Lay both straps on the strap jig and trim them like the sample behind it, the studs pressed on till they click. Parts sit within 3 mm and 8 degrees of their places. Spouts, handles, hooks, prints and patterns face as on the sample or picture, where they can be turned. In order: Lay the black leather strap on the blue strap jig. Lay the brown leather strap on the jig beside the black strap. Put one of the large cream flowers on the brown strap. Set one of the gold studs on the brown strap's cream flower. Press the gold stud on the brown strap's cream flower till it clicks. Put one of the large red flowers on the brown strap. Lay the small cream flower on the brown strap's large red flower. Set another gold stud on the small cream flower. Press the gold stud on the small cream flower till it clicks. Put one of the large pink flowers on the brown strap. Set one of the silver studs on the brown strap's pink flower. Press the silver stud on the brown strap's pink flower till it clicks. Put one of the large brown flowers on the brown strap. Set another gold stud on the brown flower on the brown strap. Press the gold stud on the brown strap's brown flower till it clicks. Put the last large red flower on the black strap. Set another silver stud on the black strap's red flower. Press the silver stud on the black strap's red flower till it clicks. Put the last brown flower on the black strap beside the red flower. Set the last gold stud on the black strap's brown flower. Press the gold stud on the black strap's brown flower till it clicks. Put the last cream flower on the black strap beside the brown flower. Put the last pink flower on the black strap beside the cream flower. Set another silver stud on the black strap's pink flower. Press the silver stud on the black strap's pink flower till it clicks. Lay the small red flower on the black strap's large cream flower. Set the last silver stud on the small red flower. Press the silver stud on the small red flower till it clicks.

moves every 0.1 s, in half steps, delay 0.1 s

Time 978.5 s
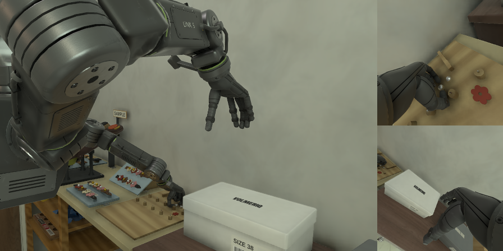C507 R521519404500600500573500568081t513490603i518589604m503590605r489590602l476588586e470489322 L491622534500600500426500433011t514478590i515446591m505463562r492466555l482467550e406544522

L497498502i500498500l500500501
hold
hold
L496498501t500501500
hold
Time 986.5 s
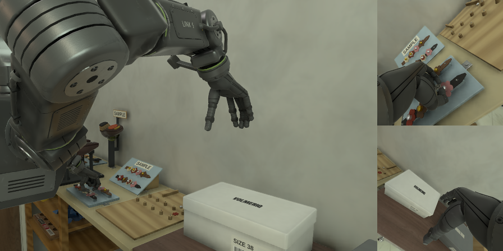C507 R520519404500600500573500568081t513490603i518589604m503590605r489590602l476588586e471489322 L398613549500600500426500433004t515473590i515449591m506464560r491465553l482467548e318529519

Lt500495500i501505500
hold
Li500505500
Lt500497500i500505500
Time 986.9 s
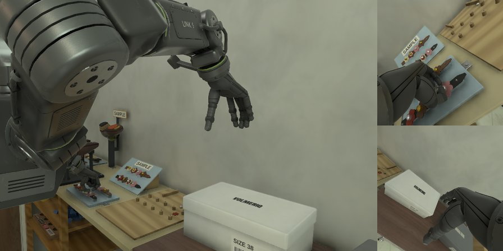C507 R520519404500600500573500568081t513490603i518589604m503590605r489590602l476588586e471489322 L398613549500600500426500433000t515469590i516453592m506464562r491466555l482468550e318529519

Lt500497500
L499500498t500497500
L499508498t500496500
L497518500t500498499i501503498
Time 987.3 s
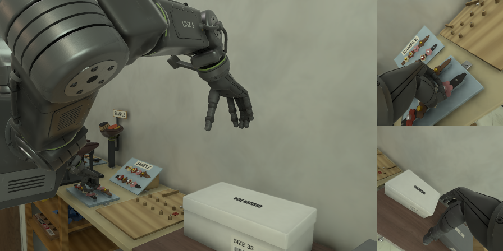C507 R520519404500600500573500568081t513490603i518589604m503590605r489590602l476588586e471489322 L398613549500600500426500433000t515466591i516456592m506464562r491466556l482468550e318529519

L496528498t501492495i502509494m500500499r500500498l501499499
L494538499t502486490i503515489m500500497l501500498
L493536500498500501500t503482488i504518487r500500497
Lt503482490i504518489m500500497l501500498
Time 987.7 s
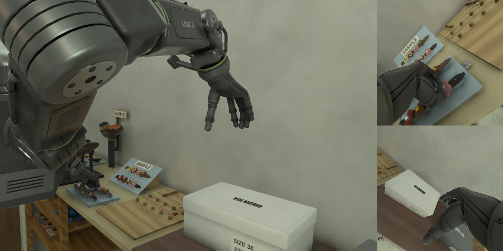C507 R520519403500600500573500568081t513490603i518589604m503590605r489590602l476588586e471489322 L398615548501600501426501433000t514466587i517457589m506464560r491466554l482467548e319529520

Lt503483492m500500497r500500498l501500498
L494530502r500500498
Lm500500497r500500498l500500498
Lr500500498l500500498
L496520501t503486494i503514493l500500499
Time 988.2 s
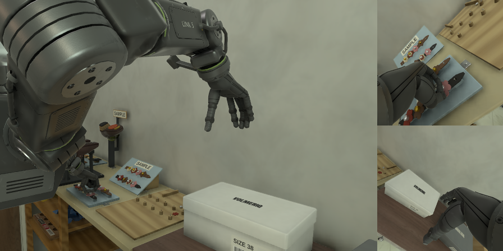C507 R520519403500600500573500568081t513490603i518589604m503590605r489590602l476588586e471489322 L398615548501600501426501433000t514466587i516457588m506464556r492467551l483467546e320529520

L497500500t501497500i500502499m500500502r500500501l500500501
L498480501t500511503i498487502m500500506r500500504l500499504
L500462500t500517504i498482503r500500503
L518452494i498484502l500500503
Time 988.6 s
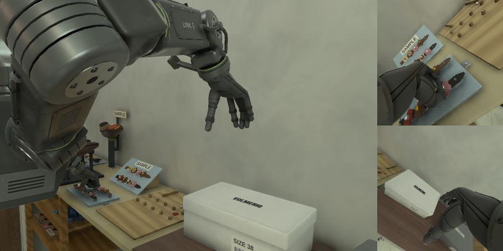C507 R520519404500600500573500568081t513490603i518589604m503590605r489590602l476588586e471489322 L398614548500600500426500433000t514469588i516452590m506464559r492467553l482467547e319529520

L549454479500504500500m499500502r500500502
L582468467500506500500
L609482460500508500500t500501499l500500501
L623492458500508500500
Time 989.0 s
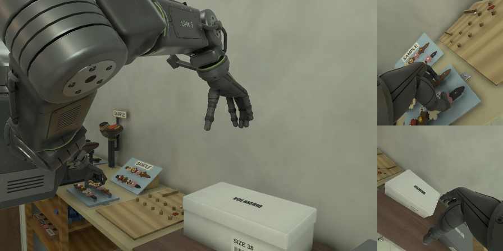C507 R520519404500600500573500568081t513490603i518589604m503590605r489590602l476588586e471489322 L406607545500600500425500434018t514482591i514440591m505464562r492467555l482467549e320529521

L629498456500508500500e618504560
L629500453500508500500
L629498453502508499500
L628498451502508499500
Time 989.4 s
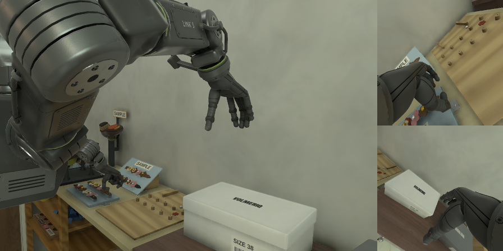C507 R520519404500600500573500568081t513490603i518589604m503590605r489590602l476588586e471489322 L427607539499600500422499438018t514482590i514440591m505464562r492467555l482467550e338530531

L629498453500508497500
L628500451499508498500e632508515
L629498453499508498500
L629498453502508499500
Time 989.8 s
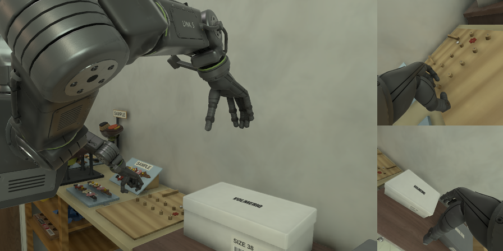C507 R520519404500600500573500568081t513490603i518589604m503590605r489590602l476588586e470489322 L448607531499600500419499441018t514482590i514440591m505464562r492467555l482467550e359532535

L629498453502508499500
L628500451502508499500e629512477
L628504451499508498500e628510468
L623514455500510497500
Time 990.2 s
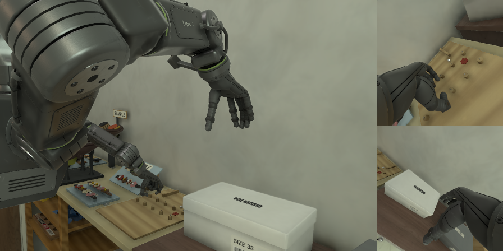C507 R521519404500600500573500568081t513490603i518589604m503590605r489590602l476588586e470489322 L469607524499600500417499445018t514482590i514440591m505464562r492467555l482467550e381533534

L615528458500510497500
L596536465
L568540475502506499500
L541532485
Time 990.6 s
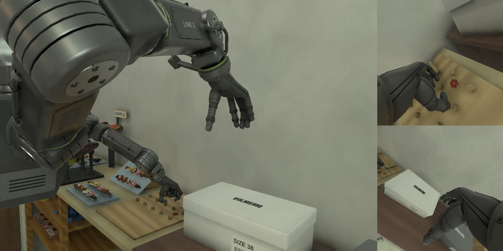C507 R521519404500600500573500568081t513490603i518589604m503590605r489590602l476588586e470489322 L487611517499600500414499449018t514482590i514440591m505464562r492467555l482467550e399537527

L518520494
hold
L500502500499500498500
hold
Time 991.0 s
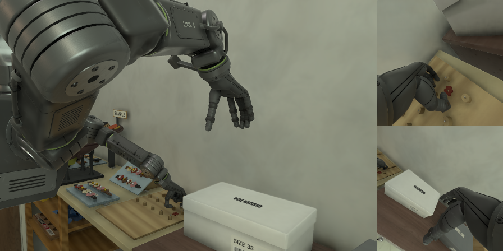C507 R521519404500600500573500568081t513490603i518589604m503590605r489590602l476588586e470489322 L491615516500600500413500450018t514482590i514440591m505464562r492467555l482467550e404540524

hold
L496518501
L496534501
L496542501
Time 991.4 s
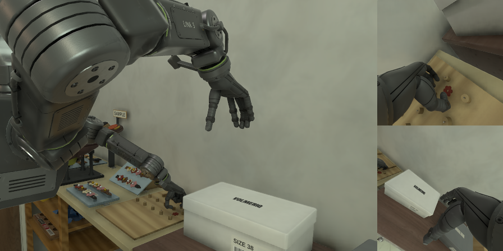C507 R521519404500600500573500568081t513490603i518589604m503590605r489590602l476588586e470489322 L491616516500600500414500450018t514482590i514440591m505464562r492467555l482467550e404541523

L497536500
L497524500
hold
hold
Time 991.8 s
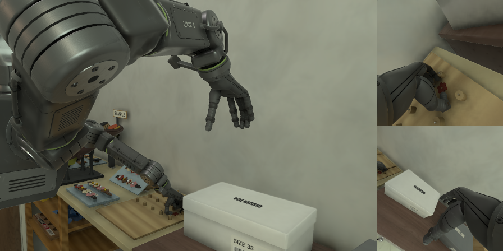C507 R521519404500600500573500568081t513490603i518589604m503590605r489590602l476588586e470489322 L491622516500600500414500450018t514482590i514440591m505464562r492467555l482467550e405545522

hold
Lt500498501i500502501
Lt500495501i500504501
hold
Li500505500
